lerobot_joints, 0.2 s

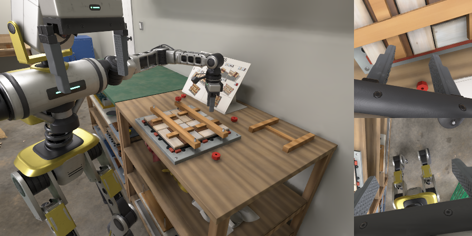R joints 152 16 -121 75 -33 100 -132, 394 -87 1258, 0 0 -100, 0 -100 0, 110. L joints 55 94 -52 97 93 -93 -139, 342 518 965, 0 0 -100, -59 81 0, 52. Torso joints 393. Base. Camera 712 -301 1364, -50 73 -46, 82 57 2
{"right_j1.pos": 151.6, "right_j2.pos": 15.9, "right_j3.pos": -120.9, "right_j4.pos": 75.2, "right_j5.pos": -32.7, "right_j6.pos": 100.3, "right_j7.pos": -132.2, "right_grip.pos": 100, "left_j1.pos": 55.3, "left_j2.pos": 93.7, "left_j3.pos": -52.4, "left_j4.pos": 97.3, "left_j5.pos": 92.6, "left_j6.pos": -92.7, "left_j7.pos": -139.3, "left_grip.pos": 47, "t1.pos": 393.4, "forward.pos": 0.0, "left.pos": 0.0, "turn_left.pos": 0.0}

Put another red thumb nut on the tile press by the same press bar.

{"right_j1.pos": 151.6, "right_j2.pos": 15.8, "right_j3.pos": -120.9, "right_j4.pos": 75.2, "right_j5.pos": -32.7, "right_j6.pos": 100.3, "right_j7.pos": -132.2, "right_grip.pos": 100, "left_j1.pos": 56.2, "left_j2.pos": 87.2, "left_j3.pos": -49.6, "left_j4.pos": 84.0, "left_j5.pos": 87.9, "left_j6.pos": -96.3, "left_j7.pos": -120.6, "left_grip.pos": 47, "t1.pos": 393.4, "forward.pos": 0.0, "left.pos": 0.0, "turn_left.pos": 0.0}
